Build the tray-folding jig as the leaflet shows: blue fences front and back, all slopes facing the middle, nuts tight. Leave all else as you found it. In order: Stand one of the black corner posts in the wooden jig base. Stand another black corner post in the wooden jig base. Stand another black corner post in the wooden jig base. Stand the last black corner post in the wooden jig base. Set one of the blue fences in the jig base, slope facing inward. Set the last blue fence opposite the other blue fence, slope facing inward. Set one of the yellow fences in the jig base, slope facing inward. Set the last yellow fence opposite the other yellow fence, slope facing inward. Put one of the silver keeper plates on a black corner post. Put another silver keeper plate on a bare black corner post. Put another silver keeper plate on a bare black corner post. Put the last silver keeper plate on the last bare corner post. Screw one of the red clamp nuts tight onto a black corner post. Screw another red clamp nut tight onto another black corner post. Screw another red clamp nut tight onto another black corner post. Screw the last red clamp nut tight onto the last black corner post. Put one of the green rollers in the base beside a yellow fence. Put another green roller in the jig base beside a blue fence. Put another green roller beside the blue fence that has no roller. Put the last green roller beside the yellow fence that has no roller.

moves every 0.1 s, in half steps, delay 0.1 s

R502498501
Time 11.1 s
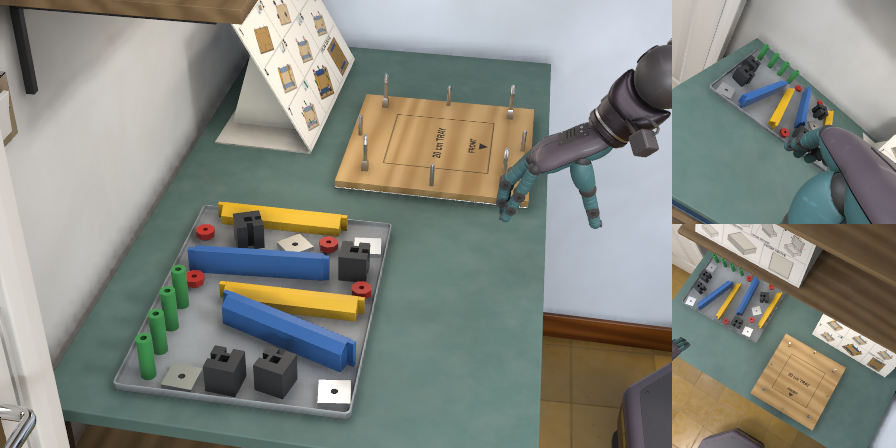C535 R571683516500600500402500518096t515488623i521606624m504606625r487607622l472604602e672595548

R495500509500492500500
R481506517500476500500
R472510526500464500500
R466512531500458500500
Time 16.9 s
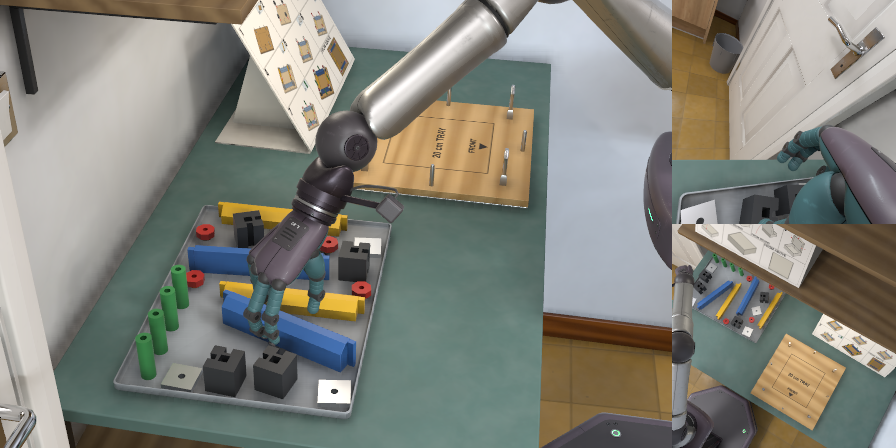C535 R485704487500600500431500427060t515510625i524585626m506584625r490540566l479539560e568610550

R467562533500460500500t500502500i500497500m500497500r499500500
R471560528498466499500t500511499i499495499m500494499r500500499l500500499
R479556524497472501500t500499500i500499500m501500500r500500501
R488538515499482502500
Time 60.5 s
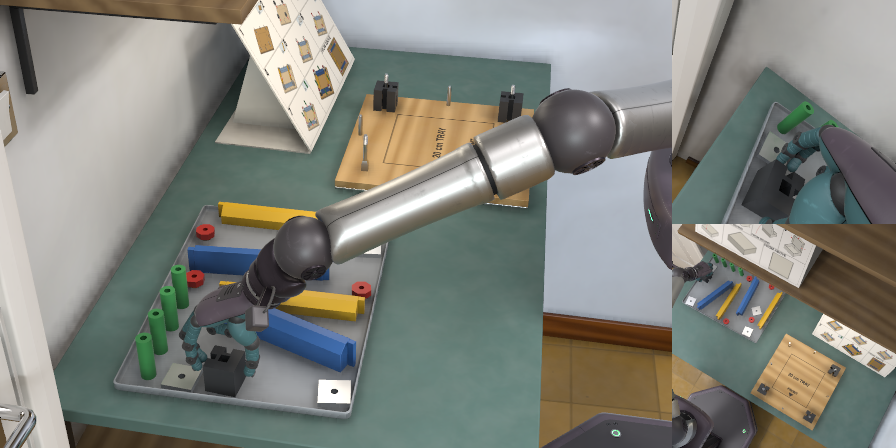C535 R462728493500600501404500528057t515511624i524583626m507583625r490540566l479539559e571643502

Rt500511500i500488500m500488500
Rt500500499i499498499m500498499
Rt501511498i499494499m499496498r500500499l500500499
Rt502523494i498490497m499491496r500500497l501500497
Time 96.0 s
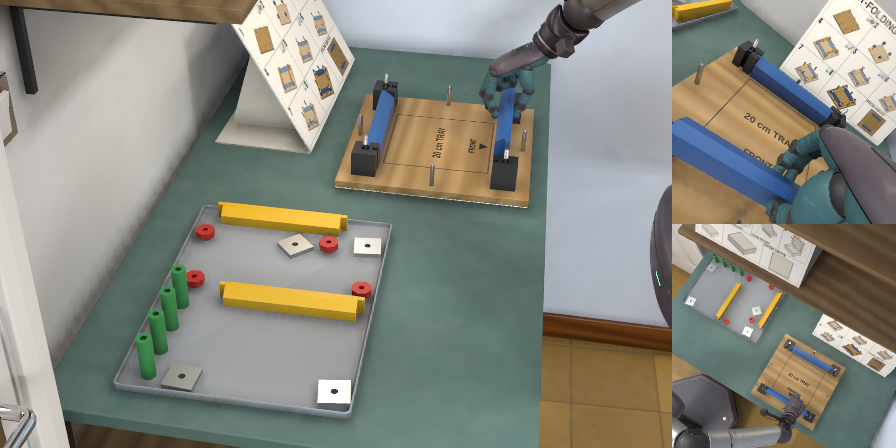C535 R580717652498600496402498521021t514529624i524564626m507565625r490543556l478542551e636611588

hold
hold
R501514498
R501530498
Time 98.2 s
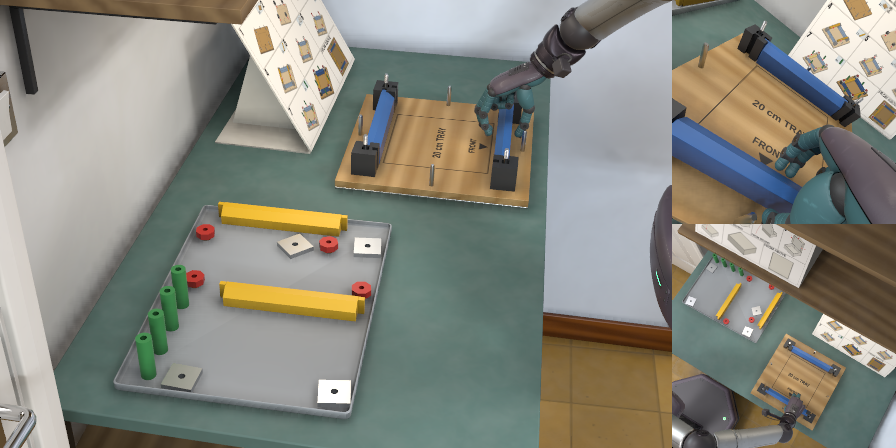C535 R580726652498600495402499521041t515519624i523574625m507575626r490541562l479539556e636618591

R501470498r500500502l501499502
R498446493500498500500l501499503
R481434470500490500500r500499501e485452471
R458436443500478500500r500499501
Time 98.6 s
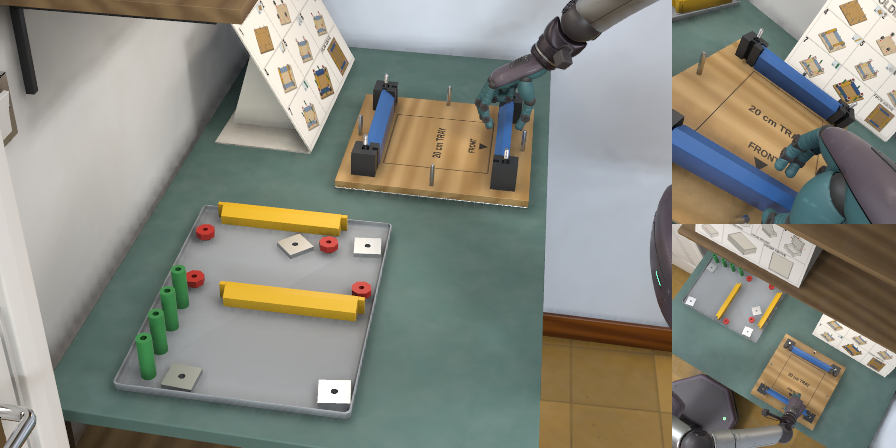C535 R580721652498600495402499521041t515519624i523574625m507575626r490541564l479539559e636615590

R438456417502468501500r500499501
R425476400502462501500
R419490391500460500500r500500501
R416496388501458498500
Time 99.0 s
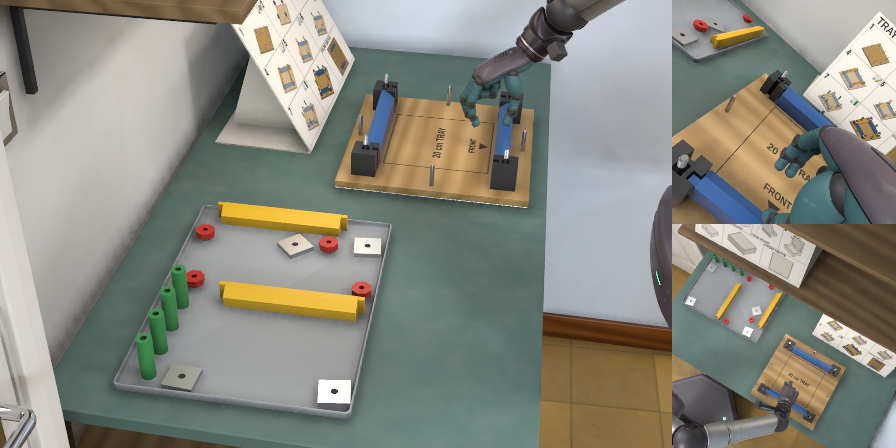C535 R569714638499600496400499503041t515519624i523574625m507575626r490540566l479539560e632608585

R415498386500456500500
R415498386502456501500
R415498386502456501500
R416498388502458501500
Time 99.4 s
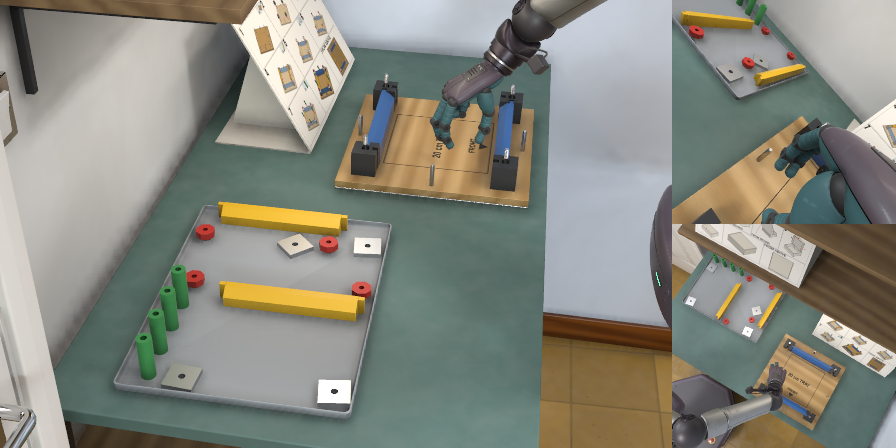C535 R555714620500600496403499478041t515519624i523574625m507575626r490540566l479539560e626605583

R417498386500458500500
R416498388500458500500
R417498386502458501500
R416498388502458501500
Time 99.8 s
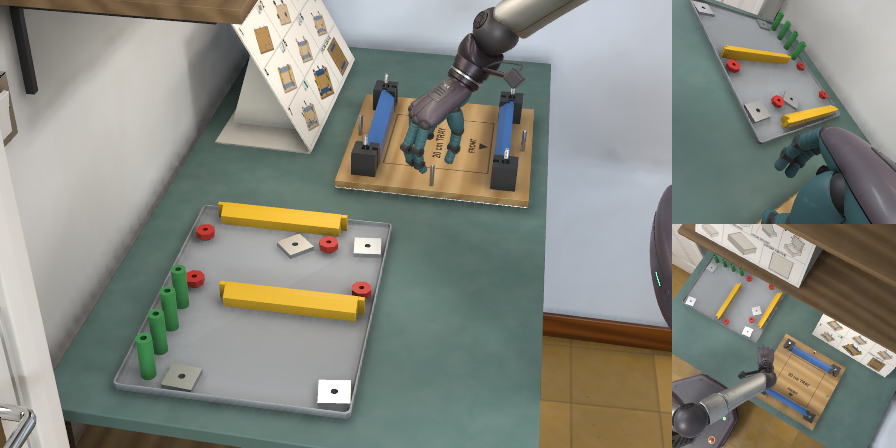C535 R540714601501600497411499454041t515519624i523574625m507575626r490540566l479539560e618604581

R417498386502458501500
R416498388502456501500
R419498387499456502500
R419498387499456502500e421518477
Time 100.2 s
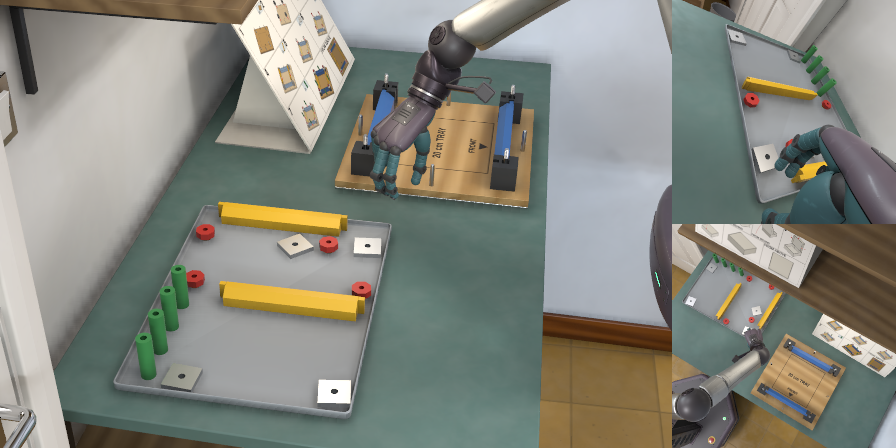C535 R526714582501600499425500433041t515519624i523574625m507575626r490540566l479539560e607605578

R418498389499458502500
R417500386502458501500
R417500386502458501500
R416498388501458503500
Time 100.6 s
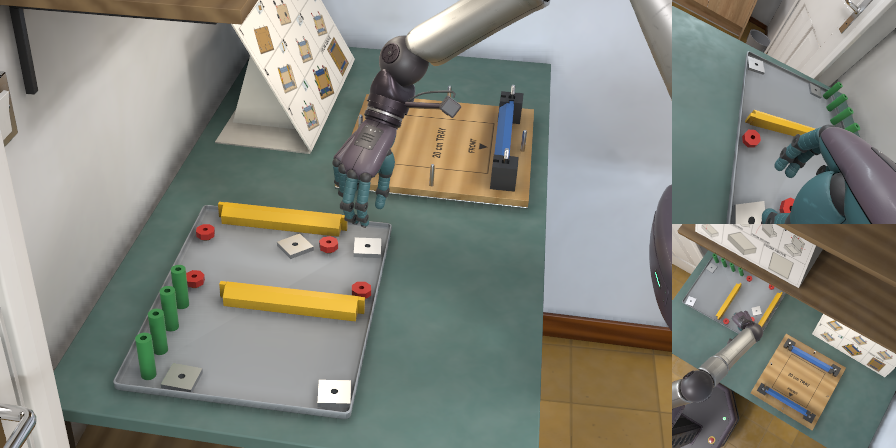C535 R513714566501600499442500419041t515519624i523574625m507575626r490540566l479539560e593608574

R418498389501458503500
R418500389501458503500
R421514392499460502500
R428532401499462502500
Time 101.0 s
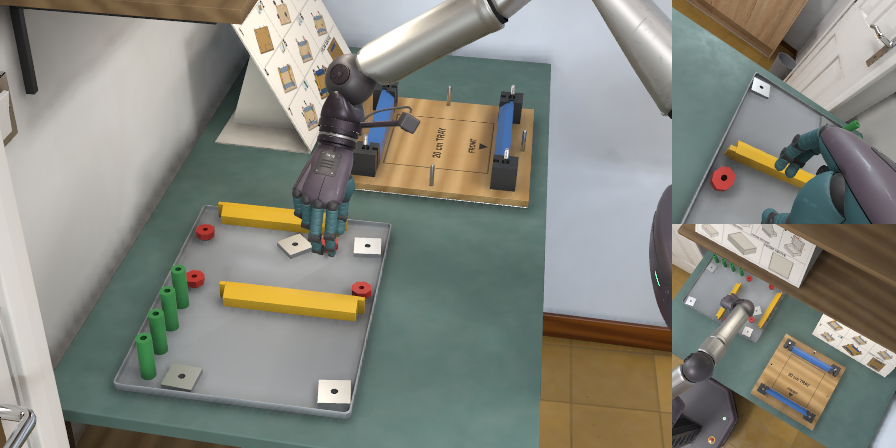C535 R497714544500600500467500406041t515519624i523574625m507575626r490540566l479539560e579615567

R448550429500472500500
R470558458
R489546483502494501500
R498524495
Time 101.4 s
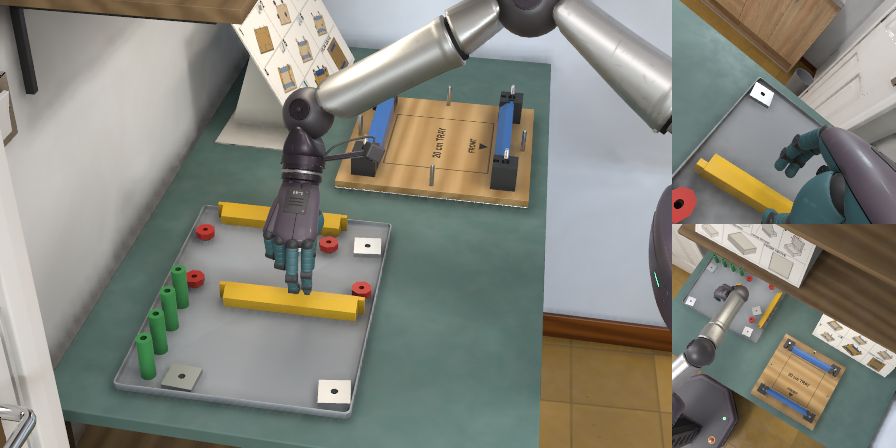C535 R488723533501600500482500402041t515519624i523574625m507575626r490540566l479539560e566625561

hold
R501500498499500502500
hold
hold
R504508501
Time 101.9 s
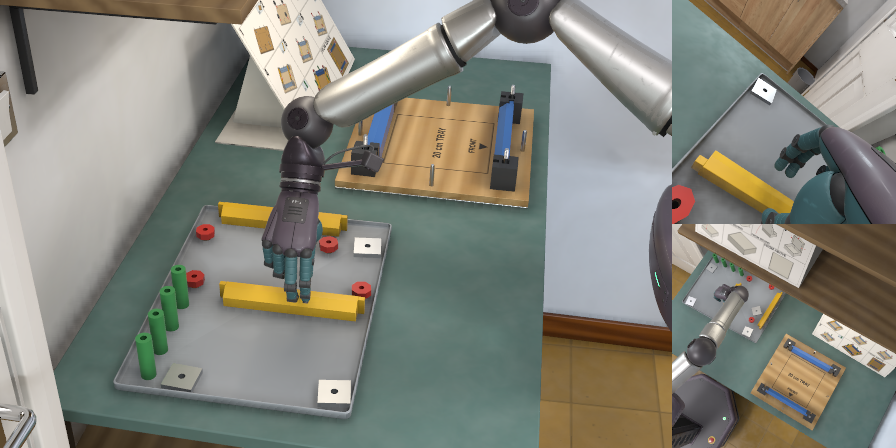C535 R488725532500600500482500402041t515519624i523574625m507575626r490540566l479539560e565628561

R504518501498498499500
R504530501
R502538501
R502536501
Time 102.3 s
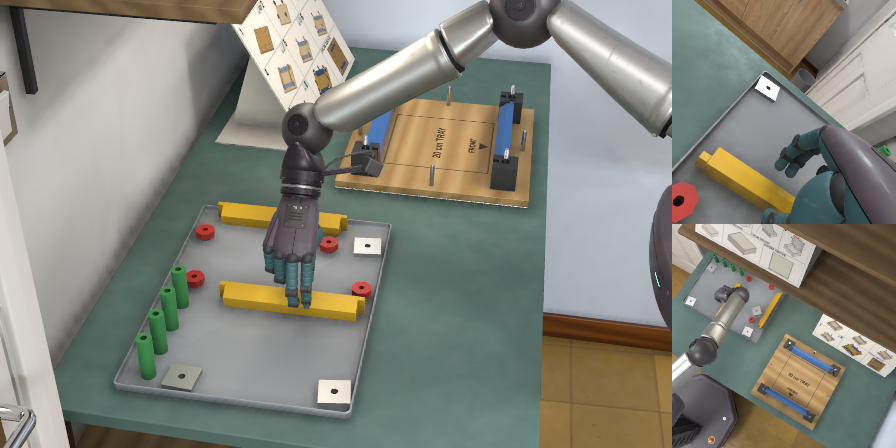C535 R488728533500600499483499401041t515519624i523574625m507575626r490540566l479539560e565630561

R503532499
R503520499
hold
hold
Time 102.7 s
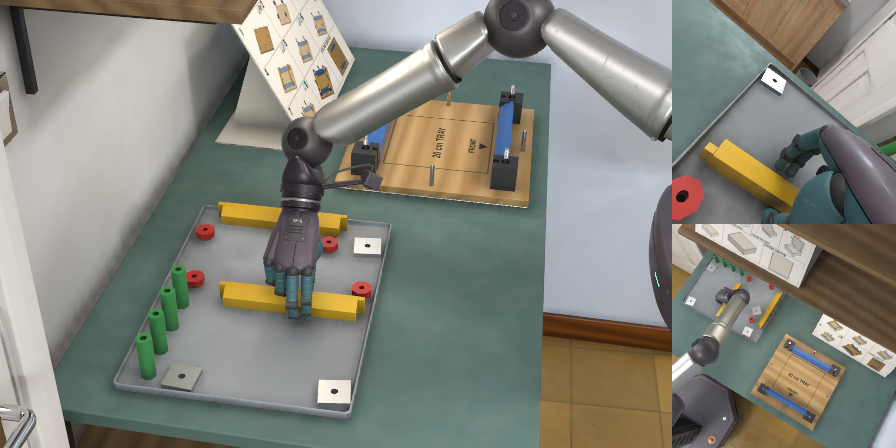C535 R488733533500600499483499401041t515519624i523574625m507575626r490540566l479539560e563634561

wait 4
R504498501
hold
hold
hold
Rt500506500i500494500m500493500
R502500501t500512500i500488500m500487500
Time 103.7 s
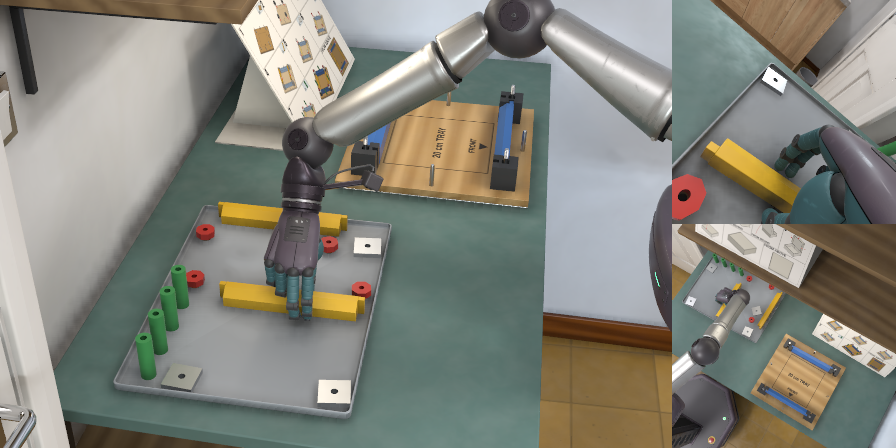C535 R489733533500600499483499401041t515519624i523574625m507575626r490540566l479539560e563634562

Ri500488500m500487500
Rt500510500i500494500m500494499
Rt500503499i500498499
Rt501514495i499494497m499493496r500500497l500501498
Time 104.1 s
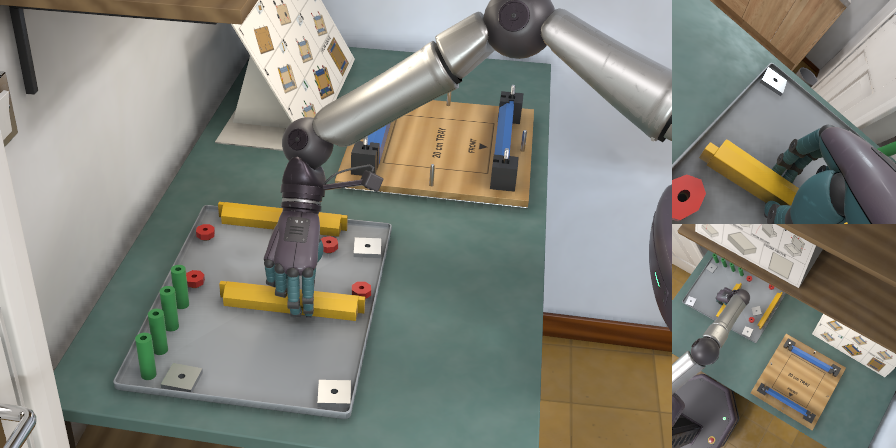C535 R489733533500600499483499401023t515526625i524565626m507565627r490540566l479539560e563634562

Rt502523491i498488495m499488494l501500497
Rt503525491i498487496m499487494r500500497
R502492501t503525491i498487496m499486494r500500497l501500497
R500470500r500500497
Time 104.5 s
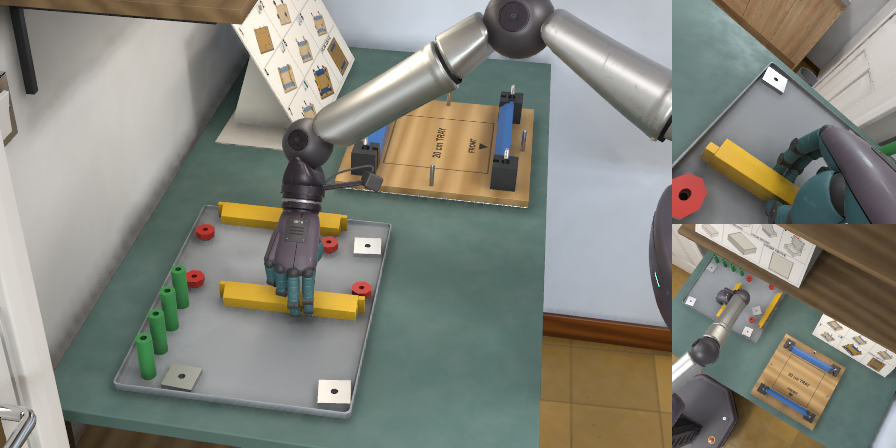C535 R489734533500600499483499401021t515528624i524564625m506565625r490540563l479539557e563634562

R502440501r500500497l500500498
R502404501500502500500m500487495r500500497l500500498
R505380504500504500500
R509370511500512500500t502525491r500501497l500501498
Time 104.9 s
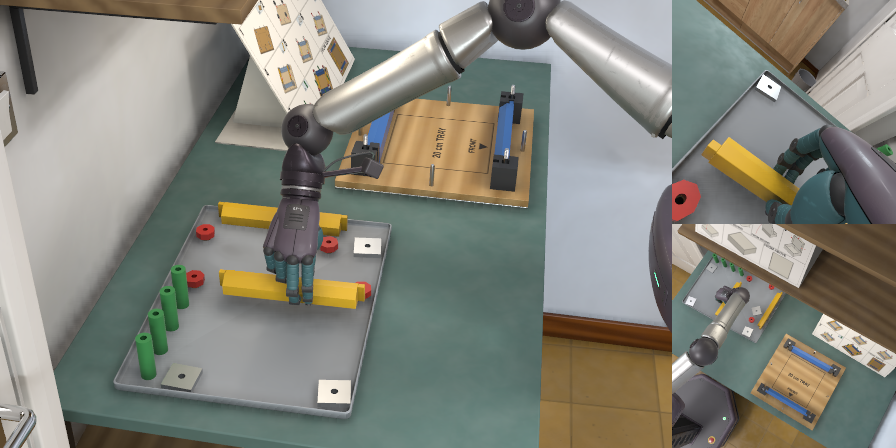C535 R489726533500600499483499402021t515528624i523565625m506564625r491540560l479539554e565629561

R514376522500522500500
R520410533500534500500
R524448540500540500500r499501499l500501499
R529480546500544500500
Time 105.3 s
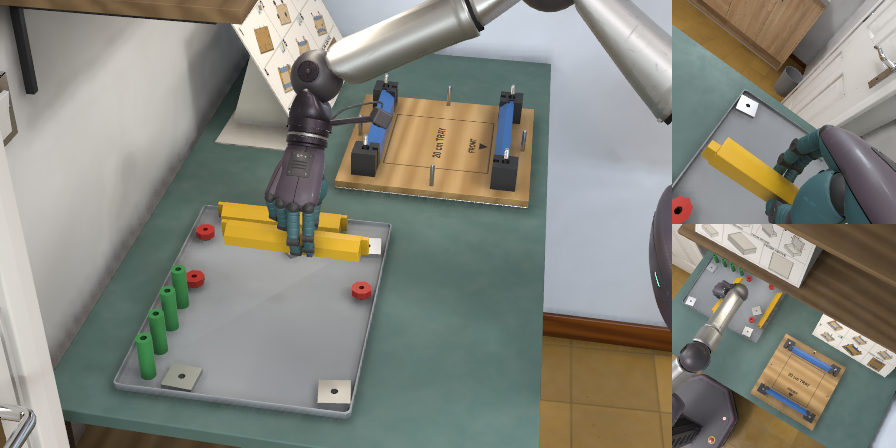C535 R490706536500600500472500404021t515528624i523565625m507565625r491541557l479540552e573615561

R527494550500546500500
R530498548500548500500r500501499l500501499
R528498548500548500500
R528498548502548501500
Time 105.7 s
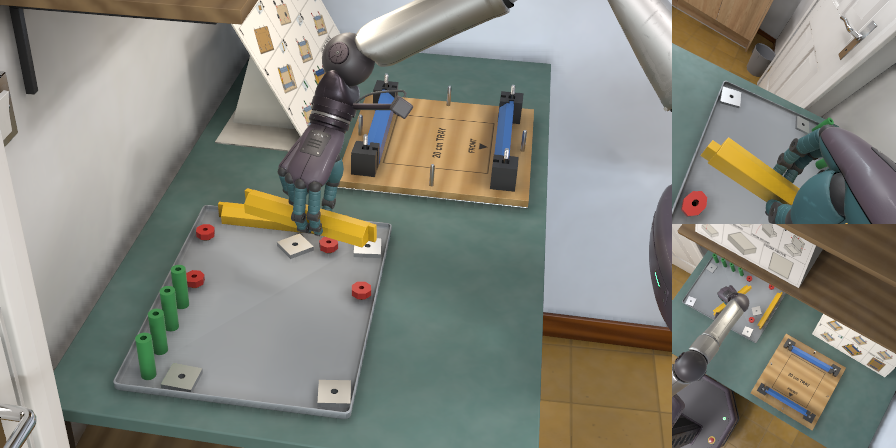C535 R494704544500600499448500415021t515528624i523565625m507565626r490542557l478541552e582607563

R528498548502548501500
R528498548502546501500
R528498548500546500500
R528498548500546500500
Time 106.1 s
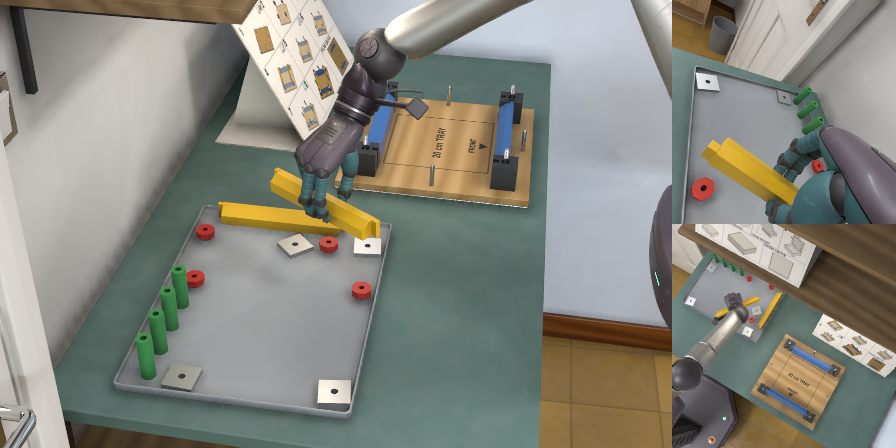C535 R499703552500600500426500433021t515528624i523565625m507565626r490542556l478542551e589602563

R528498548500548500500
R528496548502548501500
R528498548502548501500
R529498546502546501500
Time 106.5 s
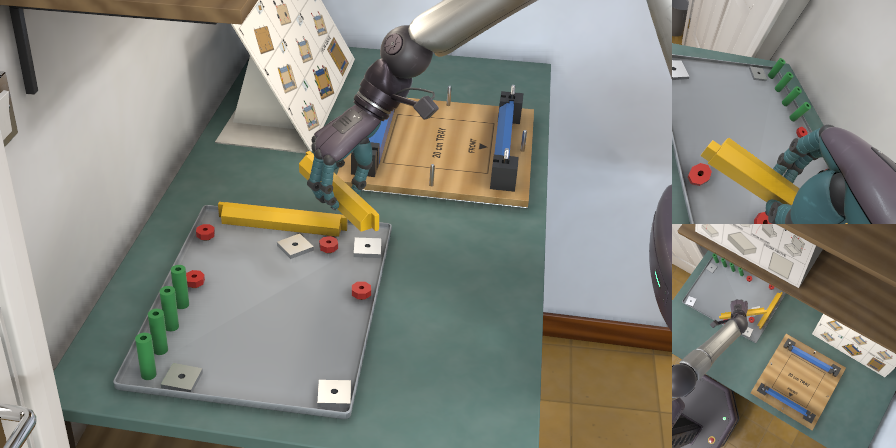C535 R503704559500600500412500452021t515528624i523565625m507565626r490542556l478542551e594597562

R529498546500546500500
R530498548500546500500
R528498548500548500500
R528498548502548501500
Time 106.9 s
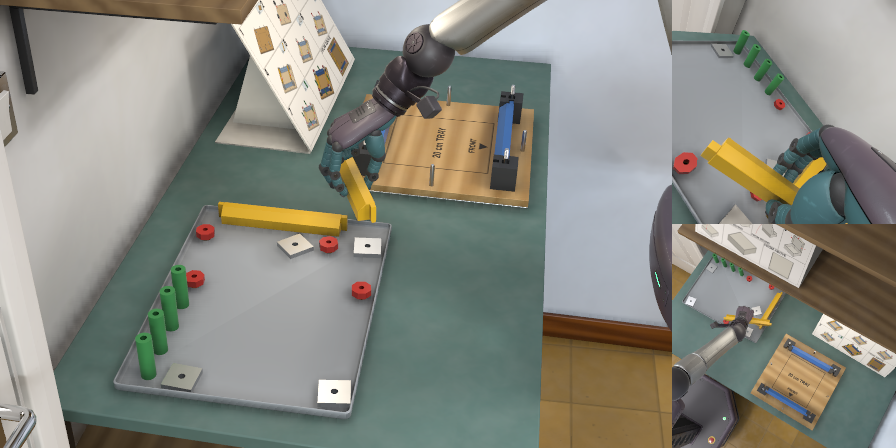C535 R508703568500600500402500482021t515528624i523565625m507565626r490542556l478542551e598593560

R527498545502546501500
R529496546502546501500
R528496548500546500500
R529498546500548500500
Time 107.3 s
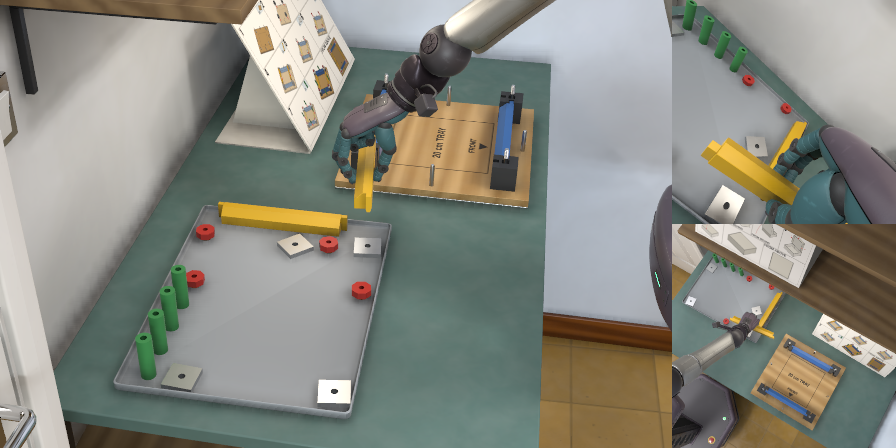C535 R511704576500600500400500506021t515528624i523565625m507565626r490542556l478542551e599590555

R528498548500548500500
R529498546500548500500
R528498548500548500500
R528498548503546499500
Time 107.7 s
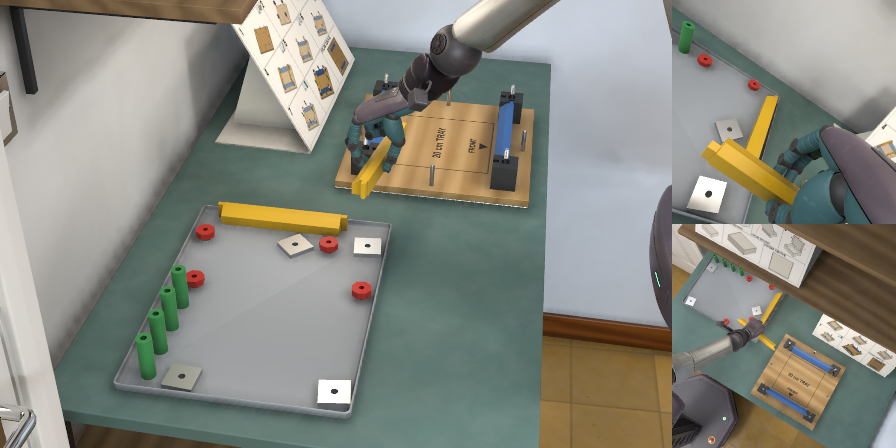C535 R516704585500600499407500537021t515528624i523565625m507565626r490542556l478542551e596587548

R528498548503546499500
R529498546503546499500
R528498548500548500500
R528498548500548500500
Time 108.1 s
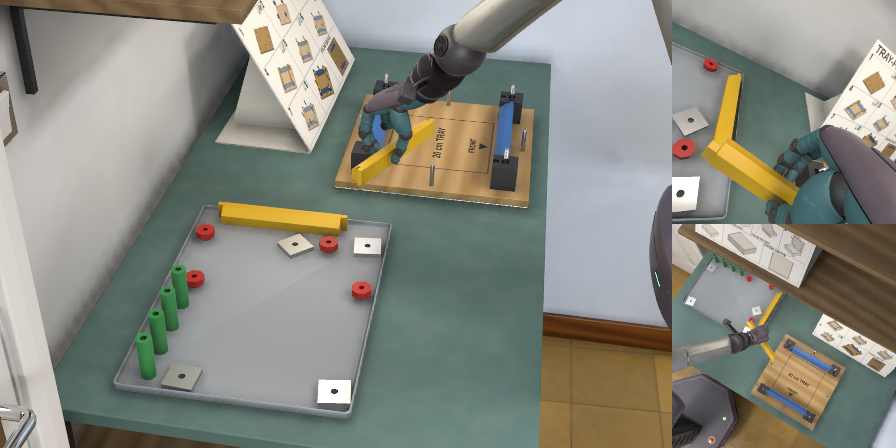C535 R521704593500600500421500561021t515528624i523565625m507565626r490542556l478542551e590587539

R528498548500548500500
R528498548503546499500
R528496548503548499500e426546426
R528496548503548499500e425556430
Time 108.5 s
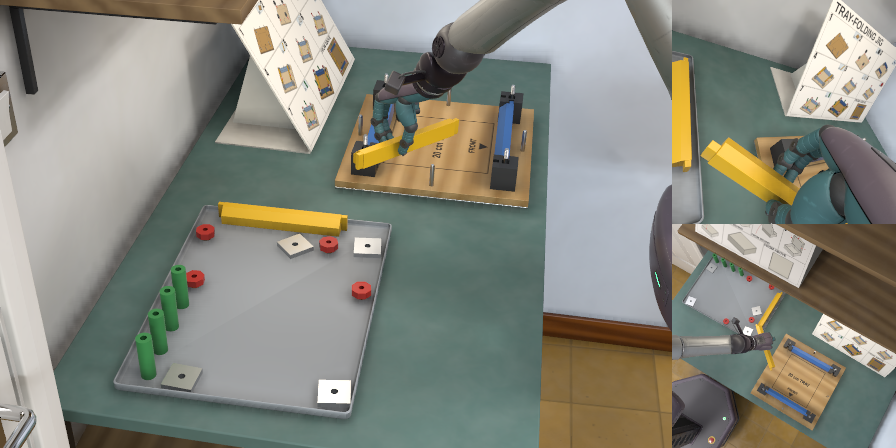C535 R525704601500600499441500580021t515528624i523565625m507565626r490542556l478542551e580591528

R528496548502548501500e427564436
R528496548502546501500
R528496548500546500500
R527496550500546500500
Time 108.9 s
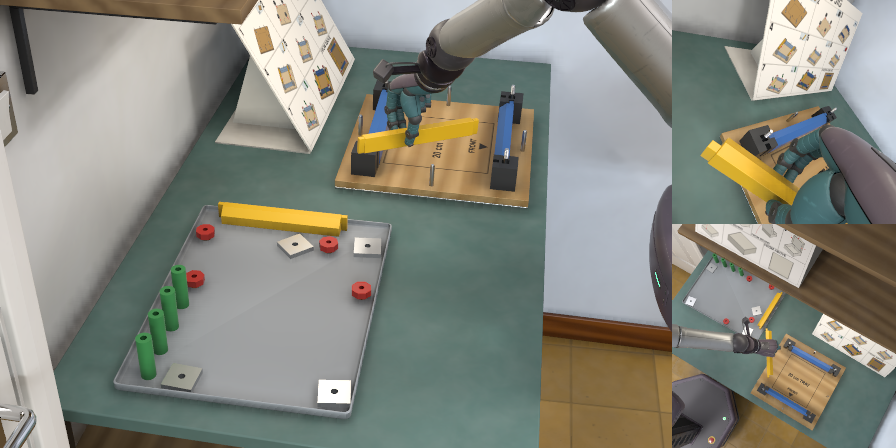C535 R530704609500600500465500594021t515528624i523565625m507565626r490542556l478542551e568600517

R530498548500548500500
R530498548501548498500
R528500548501548498500
R528510548501546498500
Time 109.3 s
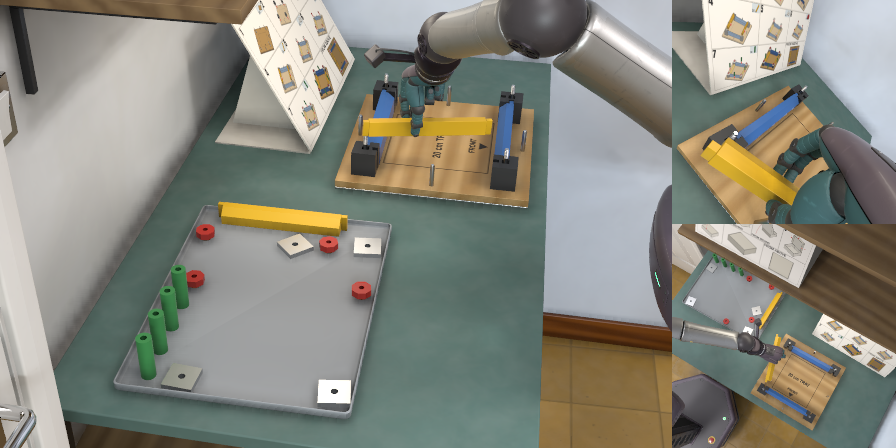C535 R534703617500600500492500600021t515528624i523565625m507565626r490542556l478542551e559612513

R527524545502544501500
R520544533500532500500
R511556517
R505546504
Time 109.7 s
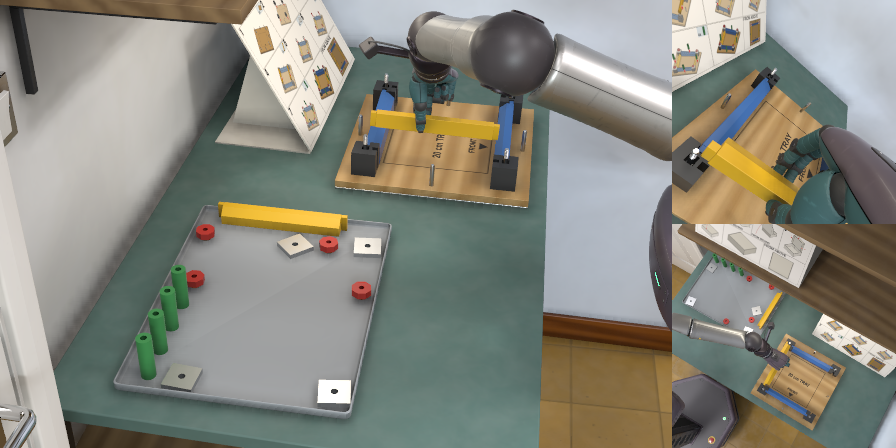C535 R538707625500600500517500598021t515528624i523565625m507565626r490542556l478542551e552625515

hold
hold
hold
hold
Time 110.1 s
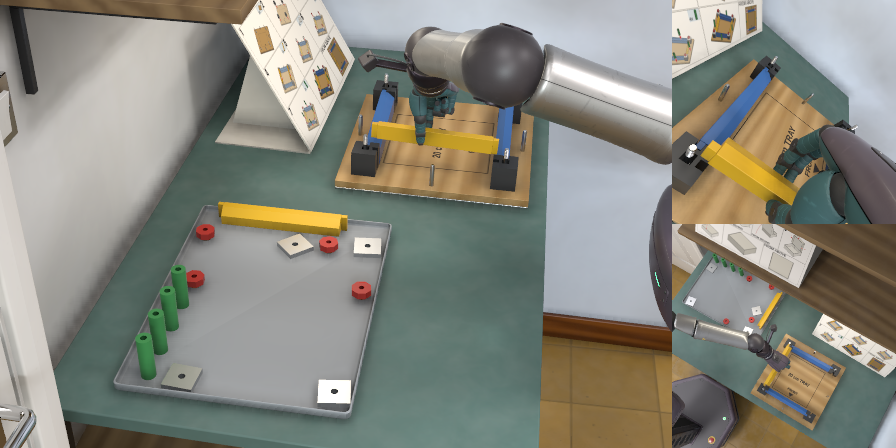C535 R538713625500600500520500598021t515528624i523565625m507565626r490542556l478542551e551629516

R503504499501498503500
R504510499501496503500
R504514499e499506504
R504516501e497510503
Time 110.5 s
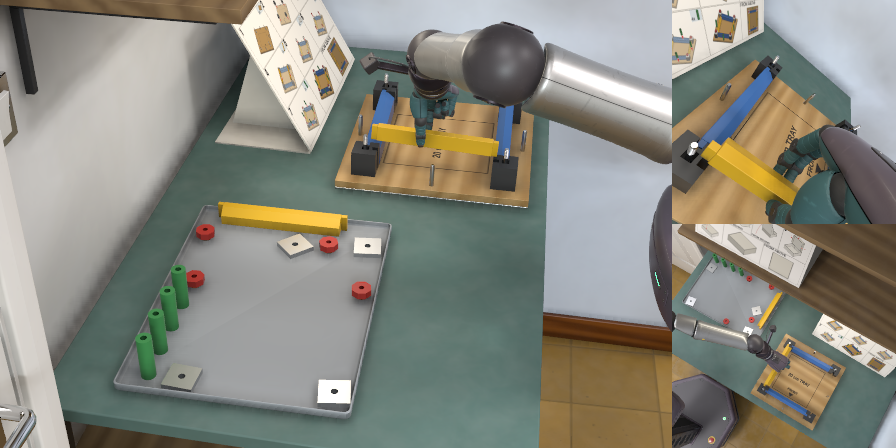C535 R539714625499600500519500598021t515528624i523565625m507565626r490542556l478542551e551628517

R502518501e495514502
R502518501e496510505
R505512498e497508503
R508506496e499502502
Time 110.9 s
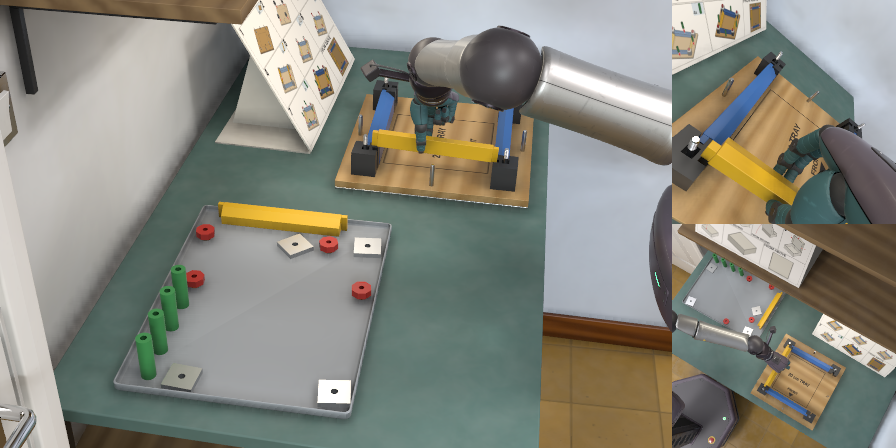C535 R539717625499600500518500598021t515528624i523565625m507565626r490542556l478542551e550630517

R508502496e500500500
R504502499e497506501
R502504501499500497500
R502508501499500496500
